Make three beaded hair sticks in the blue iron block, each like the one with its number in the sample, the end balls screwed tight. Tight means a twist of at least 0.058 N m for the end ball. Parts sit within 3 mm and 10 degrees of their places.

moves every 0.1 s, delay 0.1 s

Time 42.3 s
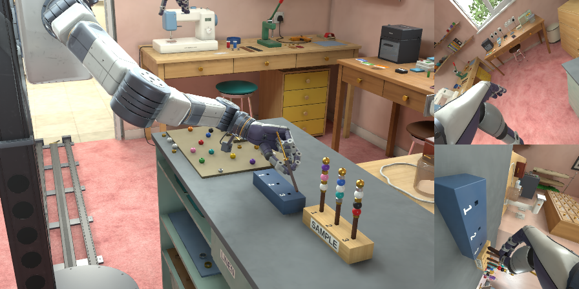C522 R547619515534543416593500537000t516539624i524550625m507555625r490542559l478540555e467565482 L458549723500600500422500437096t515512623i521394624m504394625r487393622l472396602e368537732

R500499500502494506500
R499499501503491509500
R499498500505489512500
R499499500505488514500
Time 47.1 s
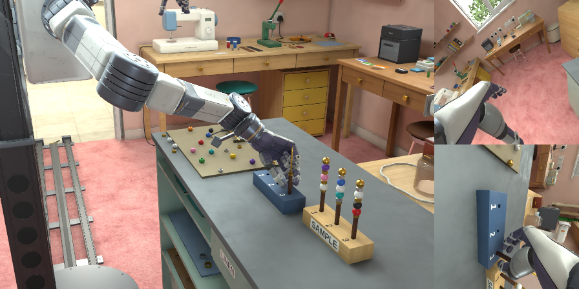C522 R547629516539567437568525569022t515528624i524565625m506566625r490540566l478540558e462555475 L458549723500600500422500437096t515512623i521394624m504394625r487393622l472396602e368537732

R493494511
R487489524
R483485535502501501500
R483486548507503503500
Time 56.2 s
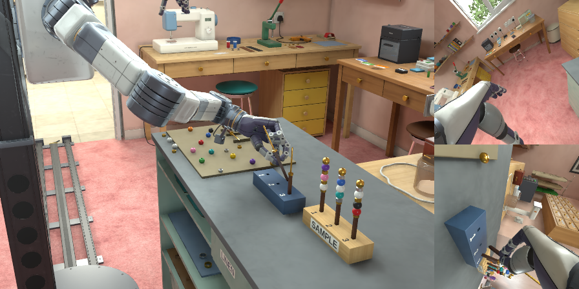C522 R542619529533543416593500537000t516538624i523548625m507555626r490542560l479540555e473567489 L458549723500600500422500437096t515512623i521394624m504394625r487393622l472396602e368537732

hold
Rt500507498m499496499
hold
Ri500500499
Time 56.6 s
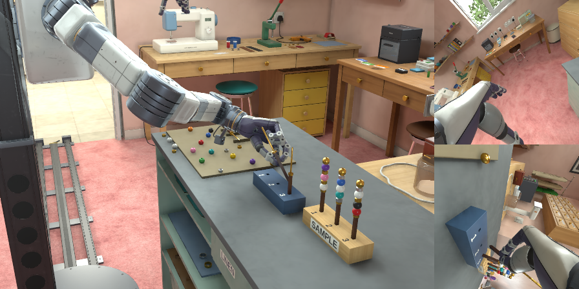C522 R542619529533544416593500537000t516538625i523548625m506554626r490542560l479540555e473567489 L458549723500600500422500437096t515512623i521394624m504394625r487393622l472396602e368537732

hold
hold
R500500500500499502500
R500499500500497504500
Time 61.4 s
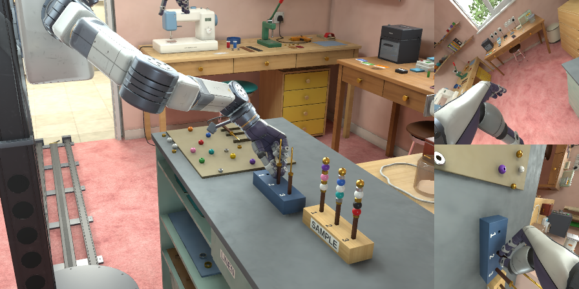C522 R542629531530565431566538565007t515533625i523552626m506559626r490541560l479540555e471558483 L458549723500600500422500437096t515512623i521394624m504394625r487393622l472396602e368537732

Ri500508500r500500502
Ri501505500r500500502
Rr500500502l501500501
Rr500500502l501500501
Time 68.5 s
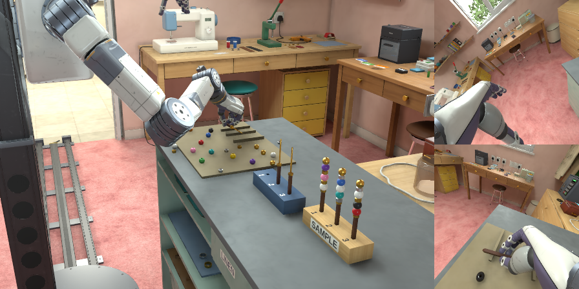C522 R510631640487593534593500537003t515537625i524554626m506557626r490541560l479540555e474596533 L458549723500600500422500437096t515512623i521394624m504394625r487393622l472396602e368537732

R505461478490500497500
R508475467485500495500
R509489460481500494500
R510495457480500493500
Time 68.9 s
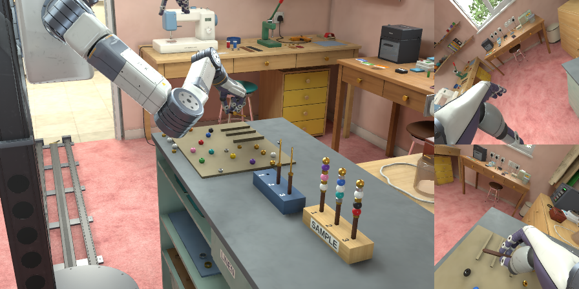C522 R513619630492597521593499537003t515537625i524554626m506557626r490541560l479540555e480589531 L458549723500600500422500437096t515512623i521394624m504394625r487393622l472396602e368537732

R511495458480500493500
R510496457480500493500
R510496457479500493500e508483486
R510497458479500493500e507483486
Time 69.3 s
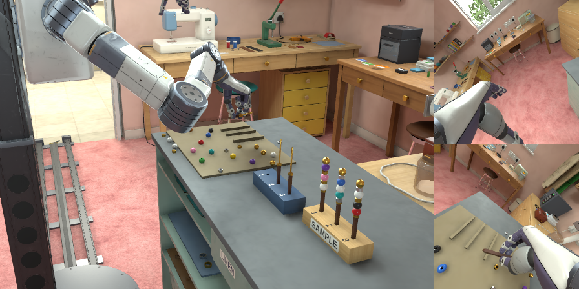C522 R517617613502600495593499537003t515537625i524554626m506557626r490541560l479540555e483583525 L458549723500600500422500437096t515512623i521394624m504394625r487393622l472396602e368537732

R511497458480500493500e506484486
R510497457480500493500t502506498m500496498
R510497457480500493500
R510497457480500493500
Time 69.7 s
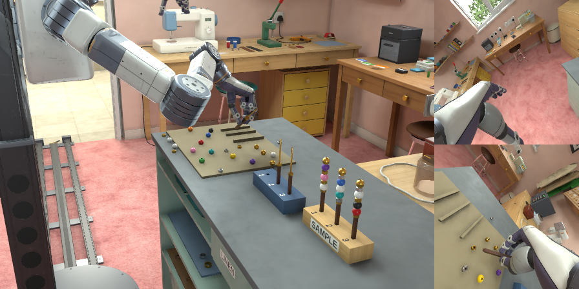C522 R522616596512595470593500537003t515537625i524554626m506556625r490541560l479540555e485577519 L458549723500600500422500437096t515512623i521394624m504394625r487393622l472396602e368537732

R510498457480500493500
R510498457479500492500
R510498457479500492500e500488485
R511498457480500493500e499487484
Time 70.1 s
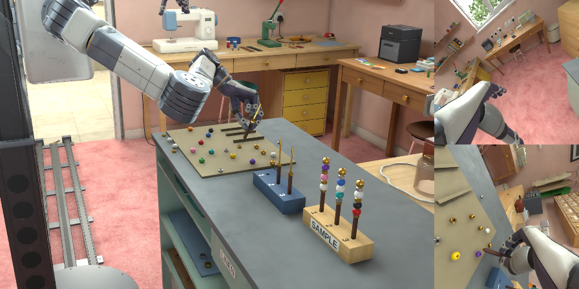C522 R527615579521582447593500537003t516537624i524554626m506556625r490541560l479540555e485574513 L458549723500600500422500437096t515512623i521394624m504394625r487393622l472396602e368537732

R511498457480500493500e498488484
R510499457480500493500e496491484
R510499456480500492500e495492484
R511499456480501493500e494493484
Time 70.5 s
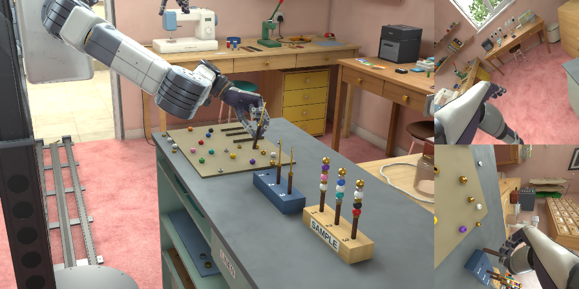C522 R531613562529563428593500537003t516537624i524554626m506556625r490541560l479540555e485569507 L458549723500600500422500437096t515512623i521394624m504394625r487393622l472396602e368537732

R510500460482500493500e494493485
R509501464484500494500e495493487
R506506473488500495500
R504513483492500497500
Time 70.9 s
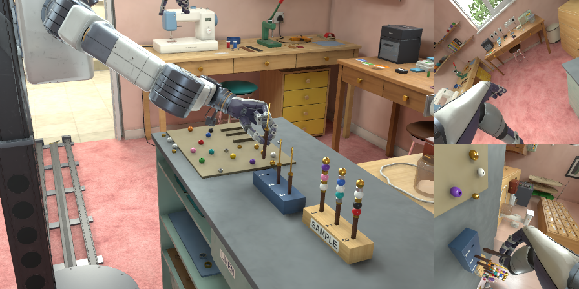C522 R535612547534542416593500537003t516537624i524554626m506556625r490541560l479540555e483566501 L458549723500600500422500437096t515512623i521394624m504394625r487393622l472396602e368537732

R502518491
R501518497498500500500
R500513499
hold
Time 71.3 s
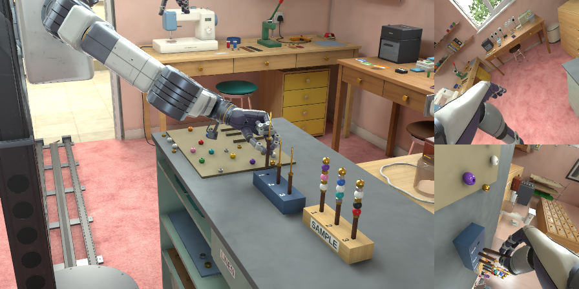C522 R536618543534537414593500537003t516537624i524554626m506556625r490541560l479540555e482568501 L458549723500600500422500437096t515512623i521394624m504394625r487393622l472396602e368537732

hold
hold
Rt500506498i499497499
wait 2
R500501500501499499500
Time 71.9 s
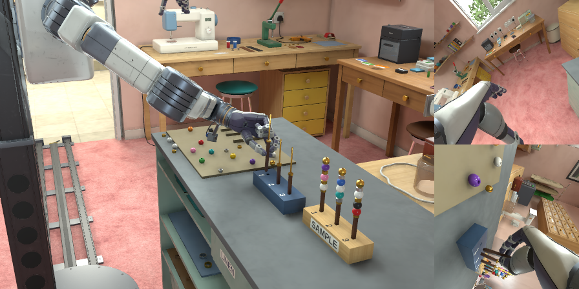C522 R536619543534537413593500537003t516537624i524555626m506556625r490541560l479540555e481569501 L458549723500600500422500437096t515512623i521394624m504394625r487393622l472396602e368537732

R501502500502498499500
R501503501504497498500
R501503501506496497500
R500504501506496497500
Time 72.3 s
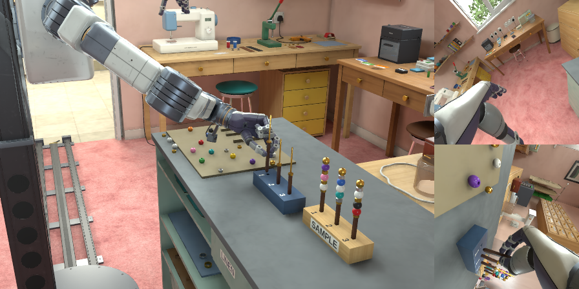C522 R537620544536539415592498539003t515537624i524555626m506556625r490541560l479540555e481569500 L458549723500600500422500437096t515512623i521394624m504394625r487393622l472396602e368537732

R500504500504497498500
R501504500
R501504500
R501504500
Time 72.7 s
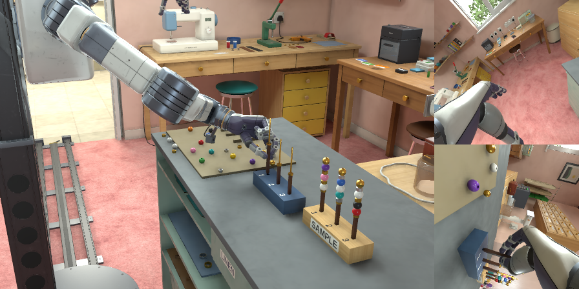C522 R537621544541542419590493542003t515537624i524555626m506556625r490541560l479540555e480569498 L458549723500600500422500437096t515512623i521394624m504394625r487393622l472396602e368537732

R500505500
R500505500
R499506500
R500506500
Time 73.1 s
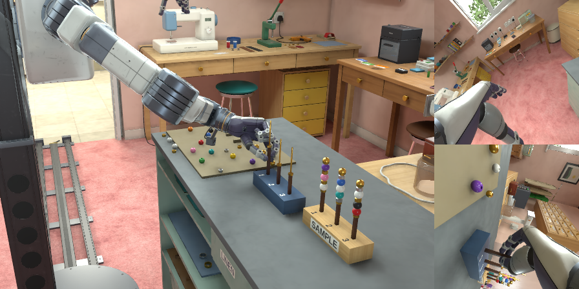C522 R537623544541542419590493542003t515537624i524555626m506556625r490541560l479540555e479569499 L458549723500600500422500437096t515512623i521394624m504394625r487393622l472396602e368537732

R500506500
R500506500
R500506500
R500506500
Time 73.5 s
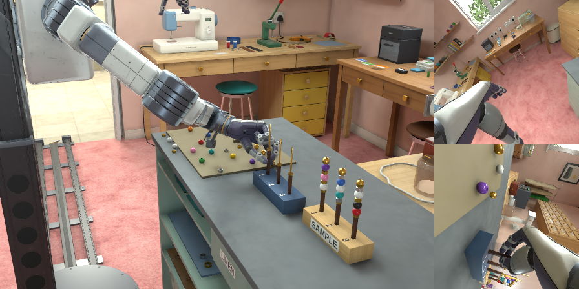C522 R537625544541542419590493542003t515537624i524555626m506556625r490541560l479540555e479570499 L458549723500600500422500437096t515512623i521394624m504394625r487393622l472396602e368537732

R500506500
R500506500
R500506500
R500506500
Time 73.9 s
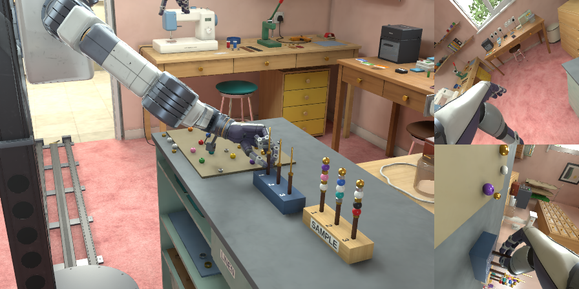C522 R537627544541542419590493542003t515537624i524555626m506556625r490541560l479540555e479571500 L458549723500600500422500437096t515512623i521394624m504394625r487393622l472396602e368537732

R500505500
R500504500t500503499i500498499m500499499
Rt499500500i500499500m500499500
Rt500498500i500502500m500502500
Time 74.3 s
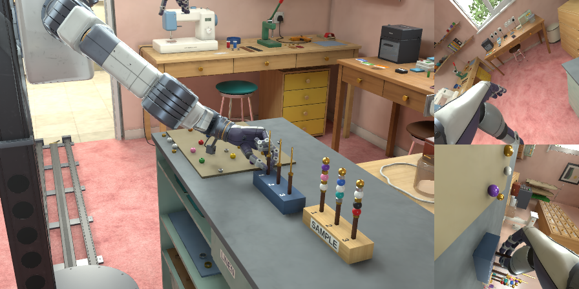C522 R537630544541542419590493542003t515536624i524555626m506556625r490541560l479540555e479572500 L458549723500600500422500437096t515512623i521394624m504394625r487393622l472396602e368537732

Rt500496500i500505500m500504500
Rt501491500i500513500m500510500r500500501l500500501
Rt500493500i500510500m500508500r500500502l500500502
Rt500496500
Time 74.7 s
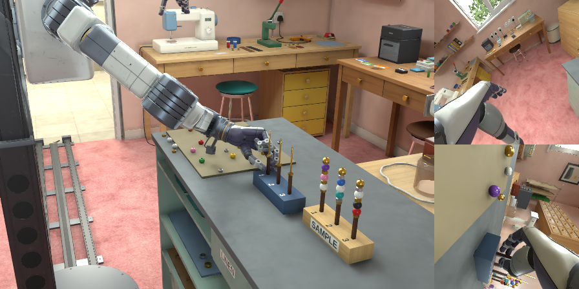C522 R537630544541542419590493542013t515532624i524560626m506560625r490541560l479540555e479572500 L458549723500600500422500437096t515512623i521394624m504394625r487393622l472396602e368537732

Ri499501500r500500502l500500502
Rr500500502l500500502
Ri500499500r500500502
Rr500500502l500500502
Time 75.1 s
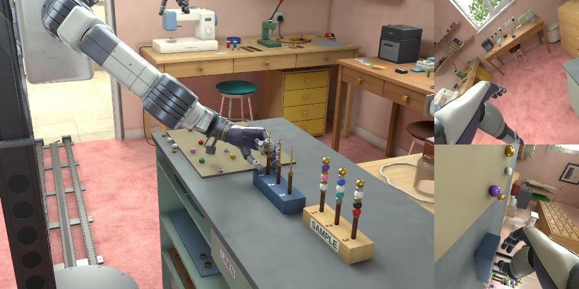C522 R537630544541542419590493542023t515528624i523566626m506565625r490541564l478540558e479572500 L458549723500600500422500437096t515512623i521394624m504394625r487393622l472396602e368537732

Rr500500502
hold
R500500501r500499501l501499501
R498498505
R495495511
R490490520e506502511
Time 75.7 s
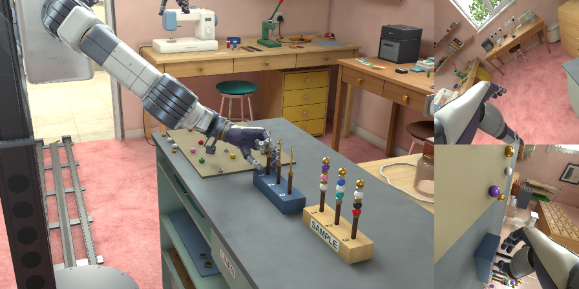C522 R537630544541542419590493542022t515528624i524565626m506565625r490540566l479539560e479573501 L458549723500600500422500437096t515512623i521394624m504394625r487393622l472396602e368537732

R487487526e508503515
R488488525e508503516
R492491518
R496495510
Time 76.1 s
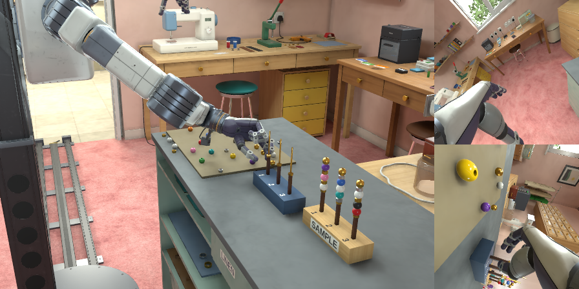C522 R533626553541542419590493542022t515528624i524565626m506565625r490540566l479539560e481574505 L458549723500600500422500437096t515512623i521394624m504394625r487393622l472396602e368537732

hold
hold
hold
hold
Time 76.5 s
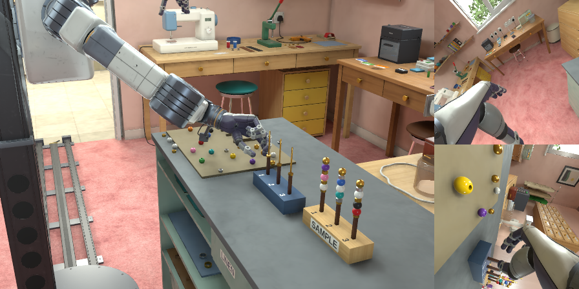C522 R532624555541542419590493542022t515528624i524565626m506565625r490540566l479539560e482574507 L458549723500600500422500437096t515512623i521394624m504394625r487393622l472396602e368537732

Rt500499500i500502500m500499500
Rt500491502i499512502m499493496
Rt499477502i497526502m499479476
Rt500467499i495533499m499478459
Rt500469497i495528496m501488461
Ri494515496m501500475
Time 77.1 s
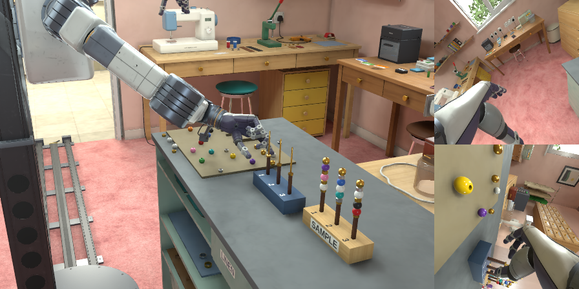C522 R532624555541542419590493542045t515507627i521590628m505545601r490540566l479539560e482574507 L458549723500600500422500437096t515512623i521394624m504394625r487393622l472396602e368537732

Rm501501489
Rm500500495
hold
R500500501501500500500t500515501i499489501m500500499
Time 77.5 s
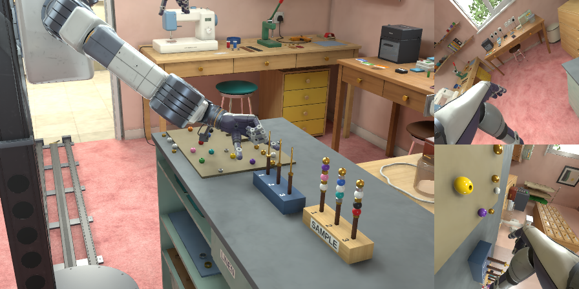C522 R532624555541542419590493542071t515488623i515605624m506543575r490540566l479539560e482574507 L458549723500600500422500437096t515512623i521394624m504394625r487393622l472396602e368537732

R501500503502499501500t500516500
R503499506505499503500t500514498i500487500
R505500510509498506500t500509492i500487489
R507500514513497508500t501512485i501487484
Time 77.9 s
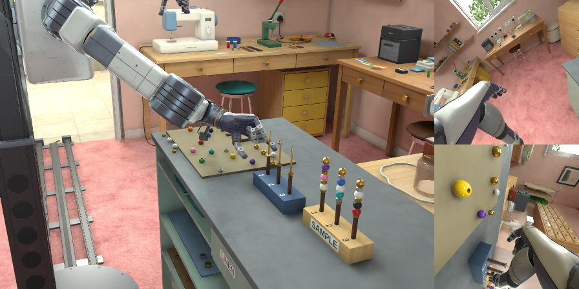C522 R532624556541545421590494543050t515503623i515593625m506543574r490540566l479539560e482574507 L458549723500600500422500437096t515512623i521394624m504394625r487393622l472396602e368537732

R509501517516496510500t501510486i501489485
R510501519517496511500t501511490i501490492
R510501519517496511500t501510496i502489498
R510501519517496511500t501507498i501494499
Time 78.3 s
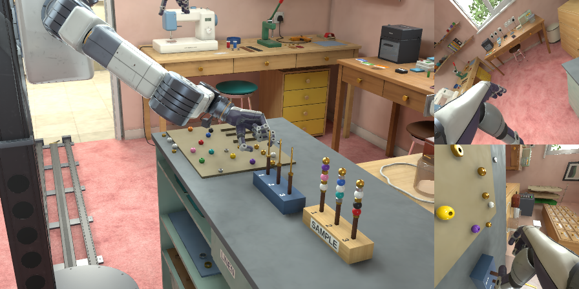C522 R535625563537563432589497545028t516516608i516576608m506543574r490540566l479539560e482572505 L458549723500600500422500437096t515512623i521394624m504394625r487393622l472396602e368537732

R511501519518496511500t500503499i500496499
R511502519518496511500i500498500e501492495
R511502519518496511500
R511502519518496511500
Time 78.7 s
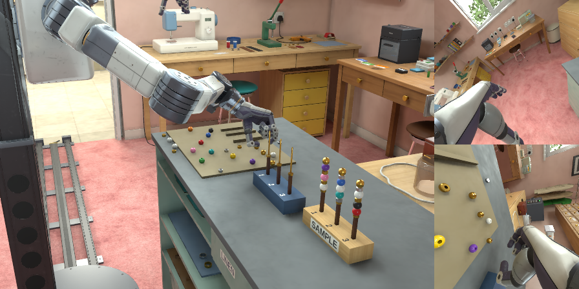C522 R538627570530579447587499549018t517523606i517569607m506543574r490540566l479539560e482570504 L458549723500600500422500437096t515512623i521394624m504394625r487393622l472396602e368537732

R511502519518496511500t500502500i500497499m500500498r500500499l500501498
R511503519518496511500i500500499m500501500r500501500l500500499
R510503518518496511500i500498499m500500499r500500499l500500499
R511504518518496511500t501501500i500502500m500500501r500500501l500500501
